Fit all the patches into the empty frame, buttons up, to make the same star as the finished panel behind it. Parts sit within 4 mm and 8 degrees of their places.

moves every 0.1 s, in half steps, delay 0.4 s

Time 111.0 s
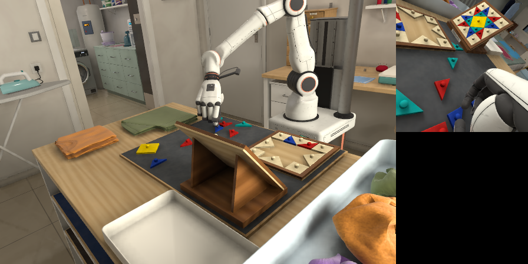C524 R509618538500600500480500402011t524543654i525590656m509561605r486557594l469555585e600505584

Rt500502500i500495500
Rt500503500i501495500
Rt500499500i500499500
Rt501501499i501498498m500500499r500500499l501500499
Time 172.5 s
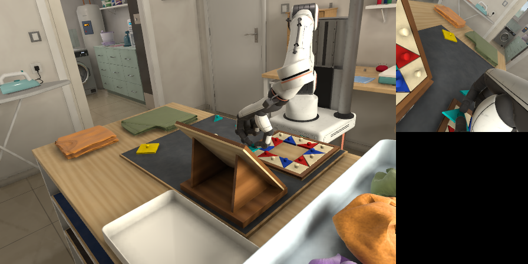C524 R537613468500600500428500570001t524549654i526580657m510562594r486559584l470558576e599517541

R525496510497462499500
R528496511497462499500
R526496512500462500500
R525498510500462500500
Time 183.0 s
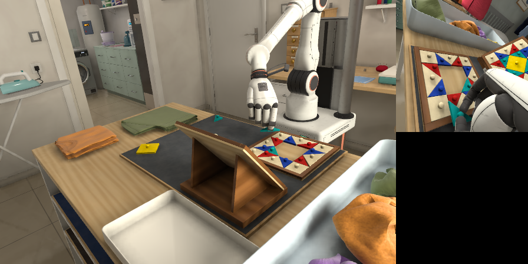C524 R558613501500600502496502400001t524549655i526580657m509563594r486560584l469558576e625504594

R509510480496498498500
hold
hold
hold
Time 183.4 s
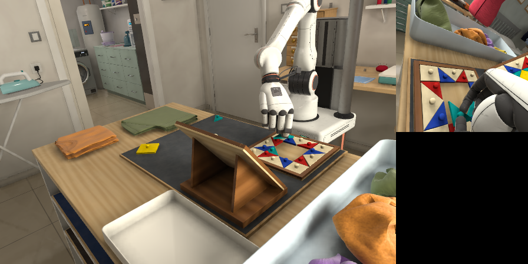C524 R566614485499600502502502400001t524549655i526580657m509563594r486560584l469558576e618503589

hold
hold
hold
hold
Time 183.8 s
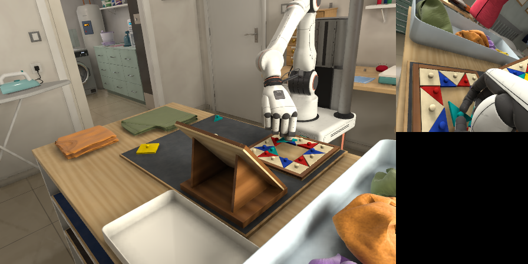C524 R567615483500600501503501400001t524549655i526580657m509563594r486560584l469558576e617503587

R499498503
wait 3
R499508503500504500500
R499518503500506500500
R499522503
R499520503
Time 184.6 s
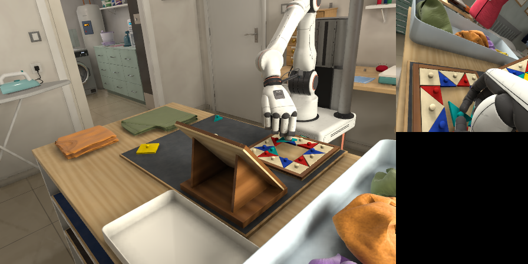C524 R567615483500600501503501400001t524549655i526580657m509563594r486560584l469558576e617503587

R497516507
R496510509
R498504508
hold
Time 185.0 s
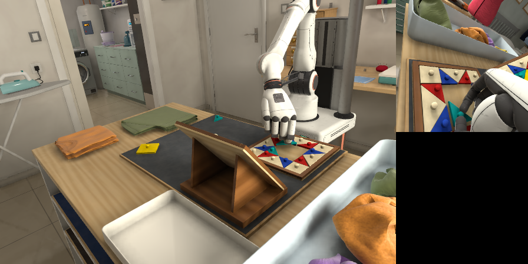C524 R567619483501600501501501400001t524549655i526580657m509563594r486560584l469558576e616503586

R499500503
hold
Rt500502499i500498499
R498498501t500501500i500499500
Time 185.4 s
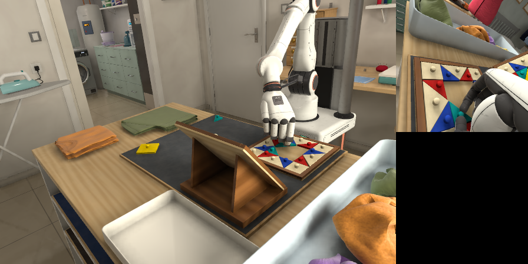C524 R566621484501600501501501400000t524549655i526580657m509563594r486560584l469558576e616503586

Rt500499500i500501500
R501496502t500499500i500501500
R501494502t500498500i500502500
R500490500t500497500i499503500
R498484501t500494500i499507500m500500502r500499502l500500501
R495474503t500495500i499507500m500500503r500499503l500499502
R488466503t500498500m500502505r499501505
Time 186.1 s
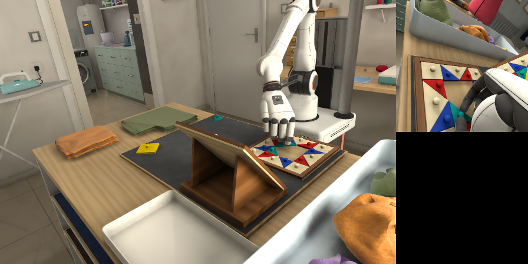C524 R566620484500600501501501400002t524548655i526581657m509563594r486560584l469558576e616503586

R473468505500502500500m500502505r499501505l500500502
R453476508t501501500m500500503r500501504l500500502
R432488511m500500503r500500503l500500502
R414496513500502500500m500500503r500499502l501500502
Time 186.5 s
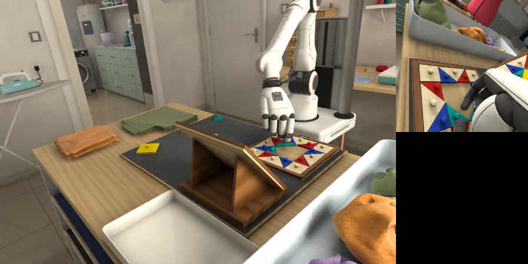C524 R566616484500600500501500400011t524543655i525588657m509563597r486559586l469557578e617503587

R406500515l501500502
R408500514m500499502r500499501l501500502
R408500514501502502500m500499502r500499501l500500502
R411502515r500499501
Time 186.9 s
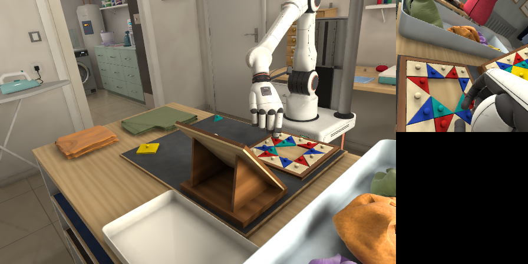C524 R554612486500600500500500400012t525543655i525590657m509563601r486560591l469557580e616503586

R423512512m499499502r500499501l500499502
R441522510501502502500r500499501
R462526507l501499501
R478522506
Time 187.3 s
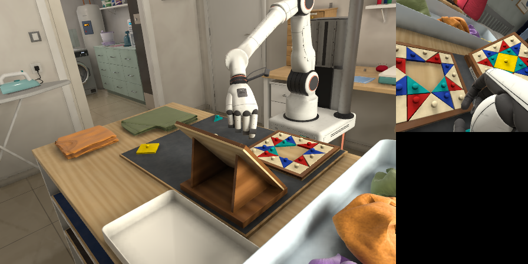C524 R534612489501600500498500400011t525544655i525590657m509563604r486558592l469557583e606504578

R492512502
hold
hold
hold
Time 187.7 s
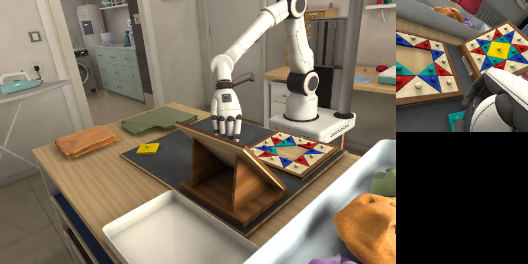C524 R522617491501600501498501400011t525544655i525590657m508562605r486557593l469556584e596506573

hold
hold
R503498501
hold
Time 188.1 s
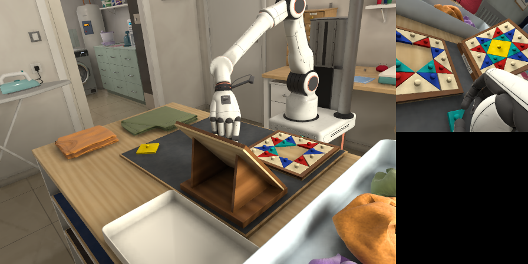C524 R521618491500600501497501400011t525544655i525590657m508562605r486557594l470556584e595507573

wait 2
R501508502t500505500i501494500
R501516502497500499500
R501518502i501494499
R501514502t499503500i500494499
Rt500502500i500494500
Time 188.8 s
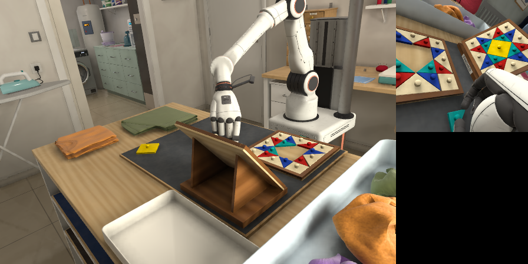C524 R522618491500600501497501400011t525544655i525590657m508562605r486557594l470556584e595507573

R501502502t500503500i500495500
Rt500499499i500499499
Rt500501498i500498498m500500497r500500497l501500498
Rm501500495r500500496l501500496
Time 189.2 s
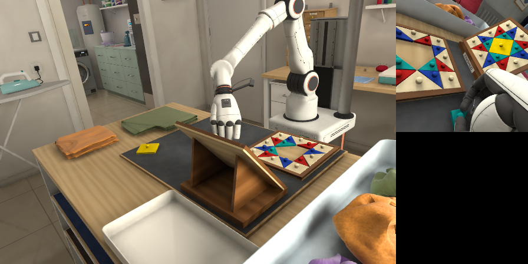C524 R522622491501600500497500400002t524549655i526583657m508562605r486557594l470556584e594507572

Rt500504499i500497499r500500496
R501496502m500500495r500500496l501501496
R501488502m500500495r500500496l500501497
R501480502r500501496l500501497
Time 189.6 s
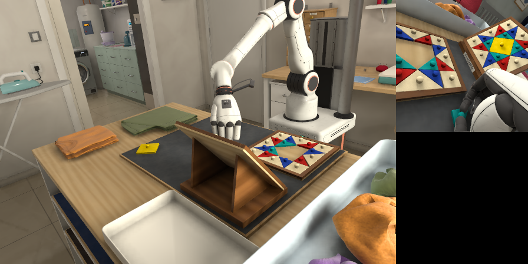C524 R522622491501600500497500400001t524549654i526581656m508561605r486557593l470556584e594507572

R504472500t501502499m500501497l500501498
R512466497m500501498r500502498l500501498
R531464490
R551468483
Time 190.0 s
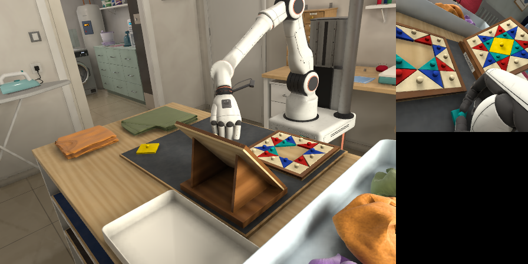C524 R522621491501600500497500400000t524550654i526580657m509562598r486557588l470557579e594507572

R572482475
R589492469500498500500
R595498468
R595498468500498500500
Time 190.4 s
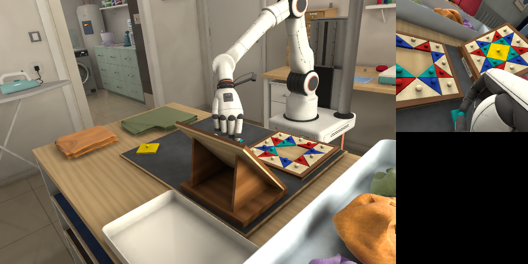C524 R525615490500600500497500400001t524550654i526580657m509563595r486559585l469558576e598506574

R597500467
R597498467499498498500
R597498467
R592498467499498498500
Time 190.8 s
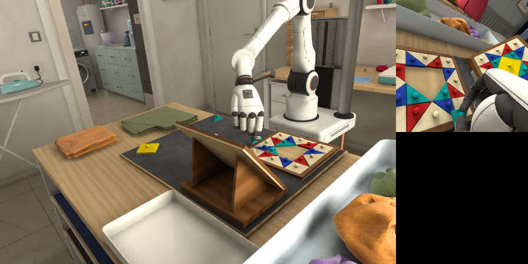C524 R543613483500600500498500400001t524550654i526580657m509563595r486559584l469558576e608504578

R579504473
R563508480
R539510488
R522508494
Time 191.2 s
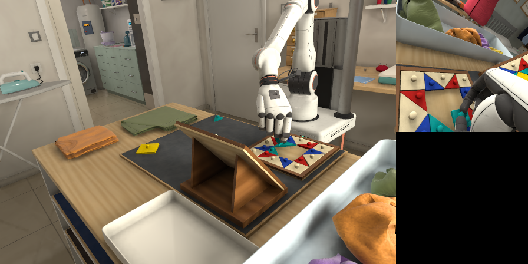C524 R563613475499600501499501400001t524550654i526580657m509563595r486559584l469558576e614503583

R508504498
hold
hold
hold
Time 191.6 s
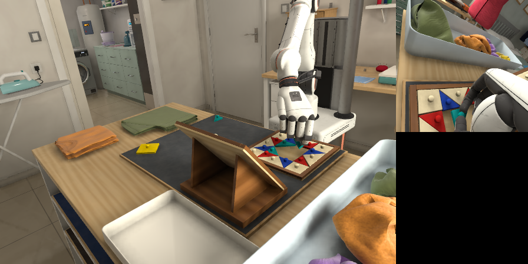C524 R577614470500600501500501400001t524550654i526580657m509563595r486559584l469558576e615503584

R501500502
hold
R499510503
R497518502500502500500
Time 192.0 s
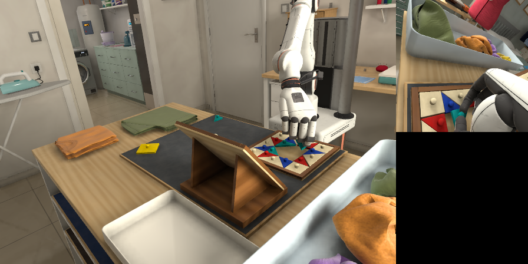C524 R578615470500600501500501400001t524550654i526580657m509563595r486559584l469558576e615503584

R497522502
R500520500
R505514501
R511508503
